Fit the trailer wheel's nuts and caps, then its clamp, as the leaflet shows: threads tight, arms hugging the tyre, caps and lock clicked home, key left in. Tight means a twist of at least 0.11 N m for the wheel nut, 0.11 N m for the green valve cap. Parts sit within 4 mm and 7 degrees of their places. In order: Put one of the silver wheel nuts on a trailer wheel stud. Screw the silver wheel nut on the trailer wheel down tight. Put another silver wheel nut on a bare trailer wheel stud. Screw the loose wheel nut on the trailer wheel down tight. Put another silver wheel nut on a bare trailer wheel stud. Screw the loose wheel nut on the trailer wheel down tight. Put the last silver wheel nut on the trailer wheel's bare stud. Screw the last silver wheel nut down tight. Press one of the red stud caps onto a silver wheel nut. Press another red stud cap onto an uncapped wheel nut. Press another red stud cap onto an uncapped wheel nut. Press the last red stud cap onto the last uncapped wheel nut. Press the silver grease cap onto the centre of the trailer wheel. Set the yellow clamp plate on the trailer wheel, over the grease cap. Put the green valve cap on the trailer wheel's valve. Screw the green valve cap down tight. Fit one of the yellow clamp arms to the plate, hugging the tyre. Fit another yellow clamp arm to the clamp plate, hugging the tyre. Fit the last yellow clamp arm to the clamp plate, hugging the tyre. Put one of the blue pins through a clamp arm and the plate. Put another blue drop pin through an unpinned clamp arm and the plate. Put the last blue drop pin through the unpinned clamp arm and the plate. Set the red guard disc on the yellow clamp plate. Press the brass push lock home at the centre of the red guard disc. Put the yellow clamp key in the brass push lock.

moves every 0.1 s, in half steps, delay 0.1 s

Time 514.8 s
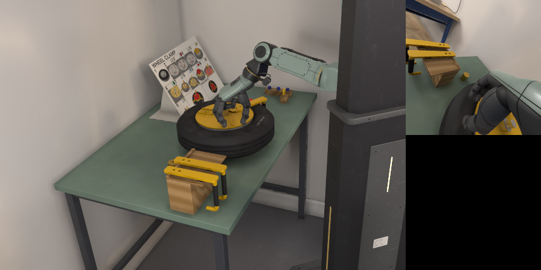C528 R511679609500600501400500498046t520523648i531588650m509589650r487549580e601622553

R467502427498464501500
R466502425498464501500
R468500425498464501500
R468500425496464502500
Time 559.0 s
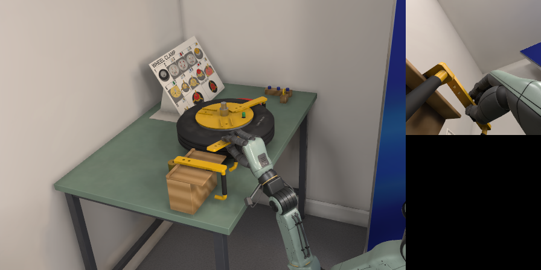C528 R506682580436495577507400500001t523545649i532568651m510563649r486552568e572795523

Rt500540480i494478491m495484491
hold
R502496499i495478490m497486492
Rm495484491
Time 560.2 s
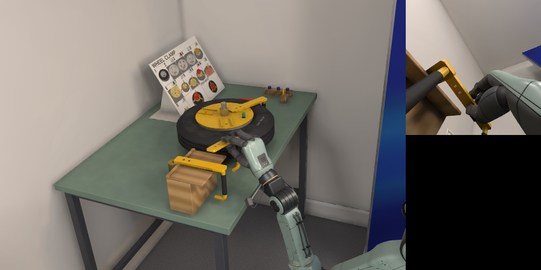C528 R506683581436496576503400497001t522546648i533568651m507565650r486552568e573795524

R501506506505498491500i494477490
R500506504505498491500
R500506504507500491500
R499506507507500491500
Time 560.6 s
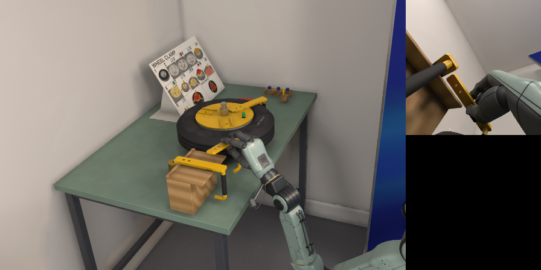C528 R505686582435497576495400492001t521546648i531568651m506564650r486552568e576796526

R499506507505498491500
R500504504504498494500
hold
Rt499538480i495476489m501487493
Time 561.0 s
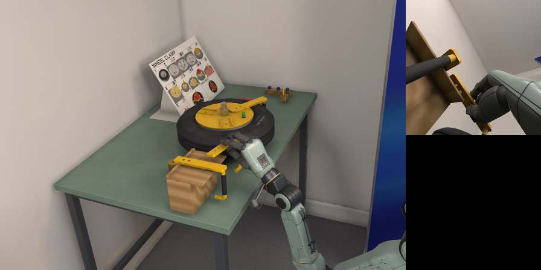C528 R505687583434498575491401489001t521546648i531568651m506564650r486552568e577797527

hold
hold
R499500498503500501500t499538481i495477490m498485492
R498504496504498500500
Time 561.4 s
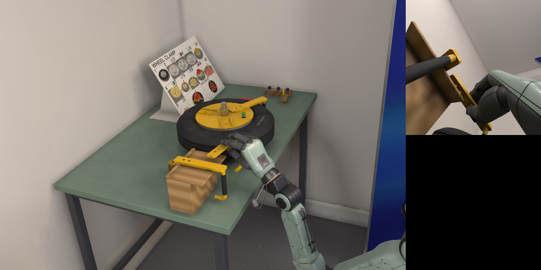C528 R505687583434498575491401489001t521546648i532568651m509565650r486552568e577797527

R498506494507498501500i494479490
R498506496508498503500t500539480i493482492m499485492
R498508494508496503500
R498506494i496477490m499486493
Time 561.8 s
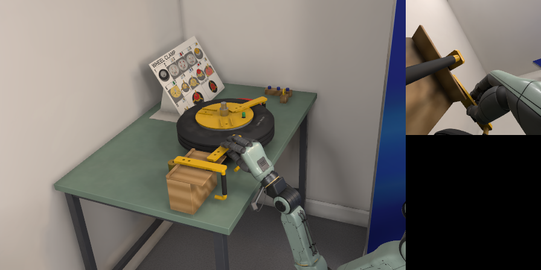C528 R504689582432492573494401484001t520545648i530567651m508564650r486552568e580799526

R498506496504498500500
R497506499
R500506500503500501500i495479490m500487493
R500504500
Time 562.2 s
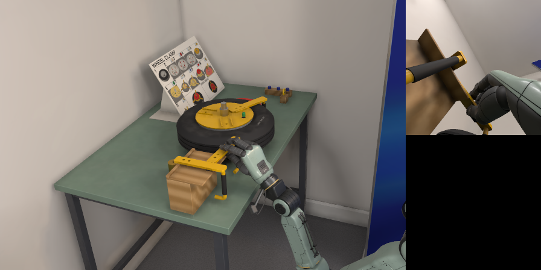C528 R504691582432490573495402482001t520545648i531567651m506564650r486552568e581801525

R500504500
R500504500i496477489
hold
hold
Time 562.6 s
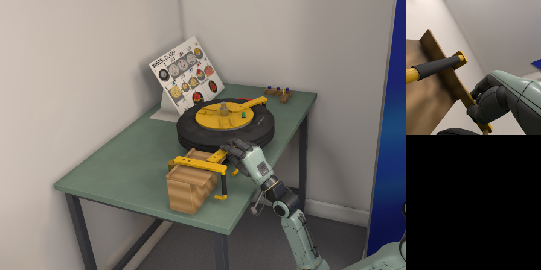C528 R504691582432490573495402482001t520546648i530568651m506564650r486552568e582801525

hold
R499502498
Rt500538481i496475489m501488494
R500502500
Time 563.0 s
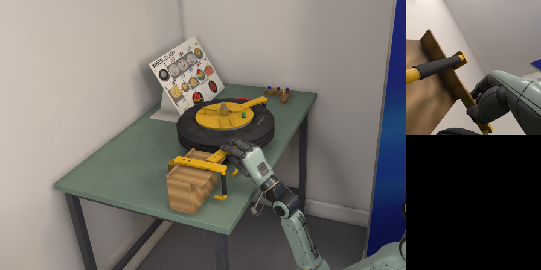C528 R504692582432490573495402482001t520546648i531569651m506564650r486552568e582802525

R498504501t499529487i497480492m501491496
Rt498510497i497493498m499497499
R497504499t499500500i499500500m499500500
Rt499500500i499500500m499500500
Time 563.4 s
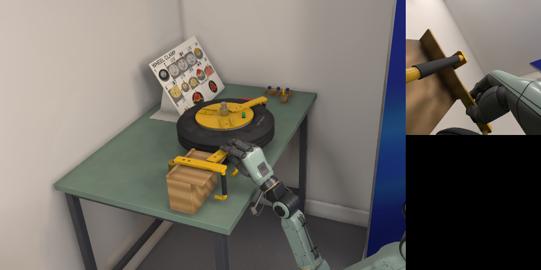C528 R504692582432490573496402482004t521544649i531570651m506565650r486552568e582802525

Rt499500499i499500499m499501499
Rt499499499i499500499
Rt499497499i499502499m499503499
Rt499494500i499504499m500507500r500498503
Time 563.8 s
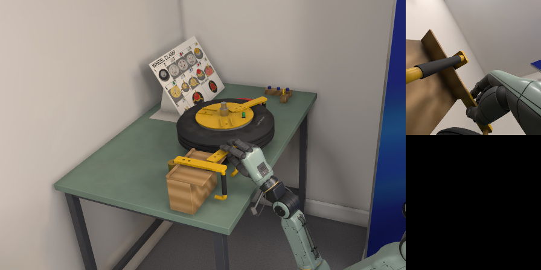C528 R504692582432490573495402482008t520543648i531573651m505567650r486552568e582802525

Rt500496501i499503499m501508500r500497507
Rm502504500r500497508
Rt500498501i501501500m502503500r500499507
Rt500496500i501502500m502503500r500500505
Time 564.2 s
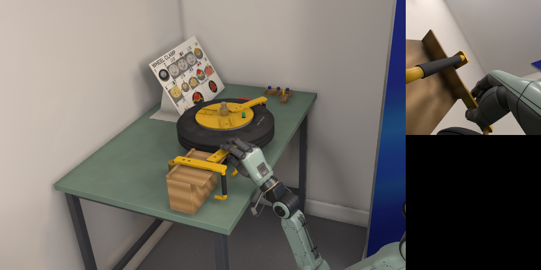C528 R504692582432490573495402482018t520538649i530576650m507574650r486549576e582802525

Rm501503500r500500503
hold
Ri500501500m500501500
Rt500496500i500504500m500504500
Ri500504500m500504500
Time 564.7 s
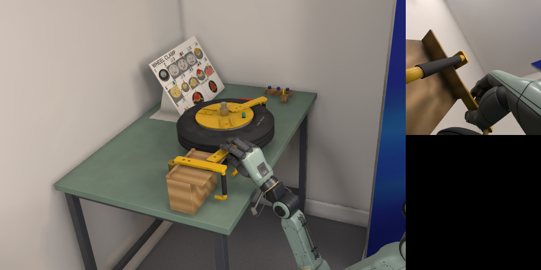C528 R504692582432490573495402482024t519535649i531578650m508578650r486549579e582802525

hold
hold
Rt500499500
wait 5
R500502500
hold
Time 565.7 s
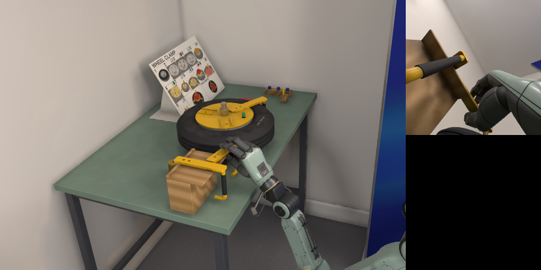C528 R504692582432490573495402482031t519531649i531581650m508581650r486549579e582802524

hold
hold
R507500495
R514500487
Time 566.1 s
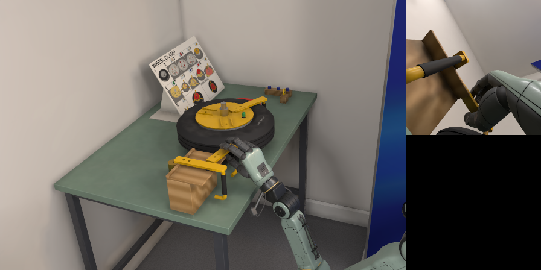C528 R505693581432490573495402482031t519531649i531581650m508581650r486549579e583802524

R522498484497500499500
R525494483497500497500
R524490481492500491500
R523486482484500483500t500498500i500502500m500502500
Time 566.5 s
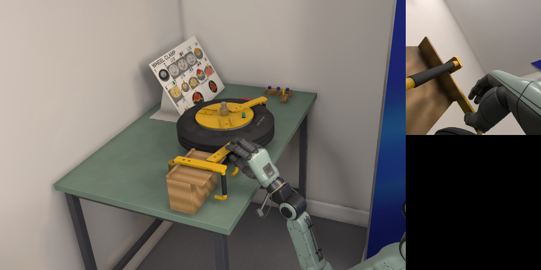C528 R509692578432493573493402484032t519531649i531581650m508581650r486549579e584803524

R520478485481498480500
R515474489478498479500m500502500
R510474493478500479500t500497500i500503500m500503500
R507476495481500482500
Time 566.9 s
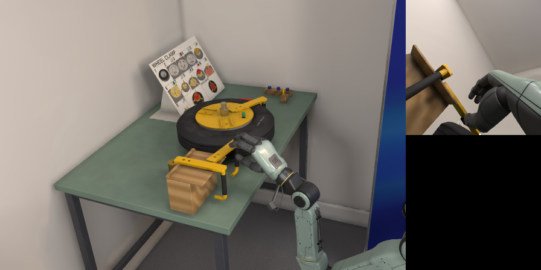C528 R513688575432514572478402498036t519529649i531583650m508584650r486549579e576795529

R506478498485500485500
R504478498485500485500
R502478499485500485500t501498500i500502500m500502500
R500480500485498485500
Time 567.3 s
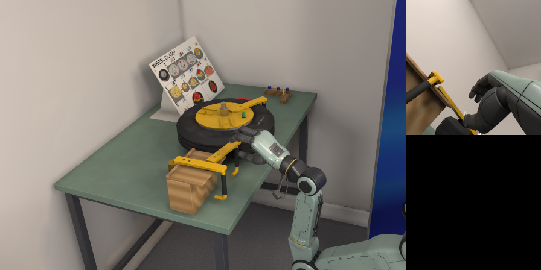C528 R514684575435532568466407511041t519526649i531586650m508586650r486549579e564778536

R500480500485498485500
R500478500485500485500t500499500
R498474501481500482500t500499500i500501500m500501500
R499470503477498477500t500499500
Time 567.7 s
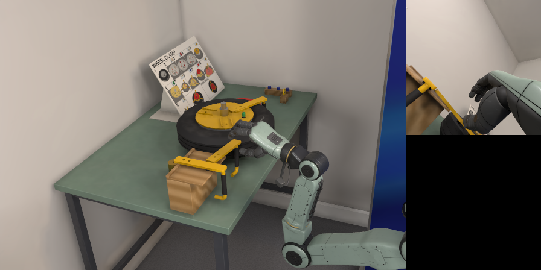C528 R514680575439548563454414522044t520525649i531588650m508588650r486549579e557763542

R501474502481498480500
R502486499489500489500
hold
hold
